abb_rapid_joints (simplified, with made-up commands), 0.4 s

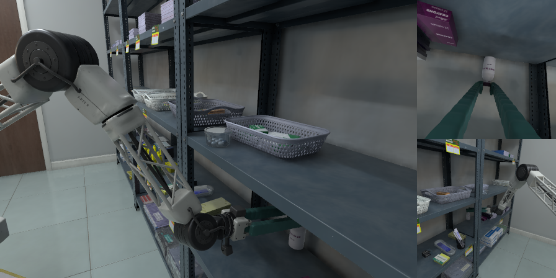R joints -12 56 92 -47 -55 23, 1224 497 156, 63 75 -21, -76 65 0, 28. Torso joints 192. Camera 1171 -335 644, -30 91 -27, 95 32 1
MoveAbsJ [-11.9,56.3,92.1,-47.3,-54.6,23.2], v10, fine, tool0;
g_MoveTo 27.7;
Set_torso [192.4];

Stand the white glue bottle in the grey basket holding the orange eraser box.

MoveAbsJ [-10.0,50.1,103.6,-48.5,-59.3,19.7], v300, fine, tool0;
g_MoveTo 0.0;
